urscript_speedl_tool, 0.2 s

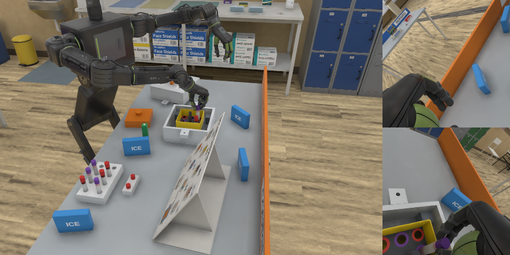R 21 720 1215, 1 100 -1, 84 0 54, 10, tips 15 32 125, 24 57 125, 7 58 125, -10 43 56, -22 42 51. L 145 570 1457, 0 100 0, -77 0 64, 30, tips 15 -24 125, 23 -69 126, 6 -69 125, -10 -40 66, -22 -39 59. Base. Camera 865, -1 57 82, 100 1 0

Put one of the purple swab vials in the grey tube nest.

speedl(in_tool([-0.001, 0.000, 0.006, 0.00, 0.00, 0.00]), a=5) # right
rq_move(255) # right
set_thumb([0.000, 0.000, 0.000]) # right
set_index([0.000, 0.000, 0.000]) # right
set_middle([0.000, 0.000, 0.000]) # right
set_ring([0.000, 0.000, 0.000]) # right
set_little([0.000, 0.000, 0.000]) # right
speedl(in_tool([0.000, 0.000, 0.000, 0.00, 0.00, 0.00]), a=5) # left
rq_move(174) # left
set_thumb([0.000, 0.000, 0.000]) # left
set_index([0.000, 0.000, 0.000]) # left
set_middle([0.000, 0.000, 0.000]) # left
set_ring([0.000, 0.000, 0.000]) # left
set_little([0.000, 0.000, 0.000]) # left
set_base([0.000, 0.000, 0.00])
